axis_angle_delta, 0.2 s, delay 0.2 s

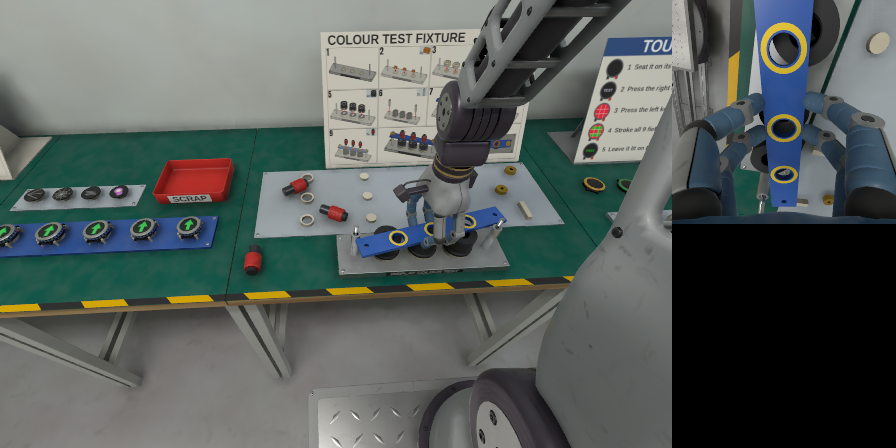R 648 -19 82, 0 0 -100, 97 24 0, 34, tips 18 -25 146, 18 26 146, -18 25 146, -18 -26 146. Base. Head -4 51. Camera 298 185 546, 63 -4 -78, -7 -100 0

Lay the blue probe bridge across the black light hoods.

position: 0.0 0.0 2.6; rotation: -0.54 -0.83 -0.15 0.1; gripper: 1.9; thumb: 0.0 2.0 -0.7; index: 0.0 -2.8 -1.1; middle: 0.0 -2.8 -1.1; ring: 0.0 2.8 -1.1
base: 0.0 0.0 0.0
